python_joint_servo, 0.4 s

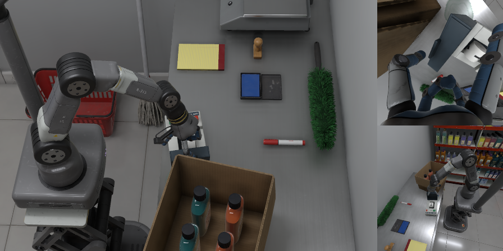R joints -17 18 115 -20 31 -48, 418 83 169, 33 -8 -94, 15 99 -3, 61, tips 0 -44 123, 98 0 106, 0 30 123, 17 0 79. Torso joints 328. Camera 517 -938 1757, -6 56 -82, 100 5 -4
arm.servo_j([-0.303, 0.323, 2.014, -0.353, 0.533, -0.843])
arm.gripper.move(0.061)
arm.move_thumb(0.000, -0.044, 0.123)
arm.move_index(0.098, 0.000, 0.106)
arm.move_middle(0.000, 0.030, 0.123)
arm.move_ring(0.017, 0.000, 0.079)
torso.move(0.328)

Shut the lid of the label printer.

arm.servo_j([-0.247, 0.425, 1.944, -0.223, 0.540, -0.965])
arm.move_index(0.099, 0.000, 0.106)
